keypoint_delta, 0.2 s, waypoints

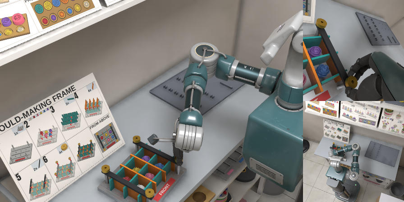R 86 941 906, 0 100 1, 0 -1 100, 19, tips 15 31 123, 24 65 125, 6 65 124, -10 43 56, -22 42 50. Base. Camera 1034, 0 61 79, 100 1 0

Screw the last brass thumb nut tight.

R500499501500501494502501503t500499500i500501500m500501500r500500500l500500500 B500500500
